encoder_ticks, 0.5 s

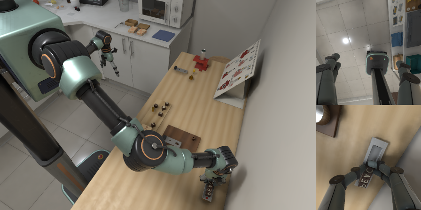R joints -13 62 55 73 -62 16, 286 -710 945, 1 -3 -100, 65 -76 3, 10, tips 0 -15 145, 12 7 144, -12 18 147. L joints 11 -9 93 -9 -104 89, 474 185 989, 0 0 -100, 0 -100 0, 126, tips 0 75 145, 12 -74 147, -12 -74 147. Torso joints 932. Base. Camera -91 -688 1789, 51 40 -76, 65 -76 3
1901,2755,2678,2876,1344,2233,10,0,-15,145,12,7,144,-12,18,147,2171,1947,3110,1946,863,3066,126,0,75,145,12,-74,147,-12,-74,147,932,0,0,2048

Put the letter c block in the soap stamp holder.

1897,2756,2681,2878,1346,2235,17,0,-19,145,12,11,144,-12,22,147,2171,1947,3110,1946,863,3066,126,0,75,145,12,-74,147,-12,-74,147,932,0,0,2048
